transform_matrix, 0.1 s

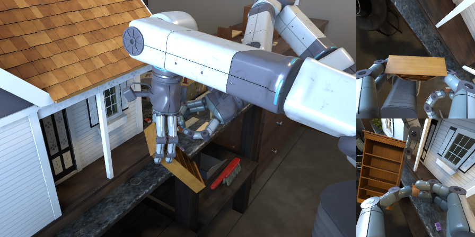R 603 -170 149, 89 12 -43, 25 -93 26, 8, tips 0 -15 130, 12 8 130, -12 12 131. L 663 -78 176, 12 0 -99, 7 -100 0, 83, tips 0 52 145, 12 -49 147, -12 -49 146. Camera 712 494 561, -13 -86 -49, -99 15 0
right matrix: 0.371 0.253 0.894 0.603 0.337 -0.933 0.124 -0.170 0.866 0.255 -0.431 0.149; gripper: 0.008; thumb: 0.000 -0.015 0.130; index: 0.012 0.008 0.130; middle: -0.012 0.012 0.131
left matrix: 0.991 0.065 0.118 0.663 0.065 -0.998 0.005 -0.078 0.118 0.003 -0.993 0.176; gripper: 0.083; thumb: 0.000 0.052 0.145; index: 0.012 -0.049 0.147; middle: -0.012 -0.049 0.146

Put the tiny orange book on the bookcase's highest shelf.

right matrix: 0.284 0.182 0.941 0.612 0.298 -0.950 0.093 -0.123 0.911 0.254 -0.324 0.178; gripper: 0.004; thumb: 0.000 -0.012 0.128; index: 0.012 0.007 0.130; middle: -0.012 0.009 0.130
left matrix: 0.991 0.065 0.119 0.663 0.065 -0.998 0.004 -0.078 0.119 0.004 -0.993 0.176; gripper: 0.069; thumb: 0.000 0.040 0.145; index: 0.012 -0.038 0.146; middle: -0.012 -0.038 0.146
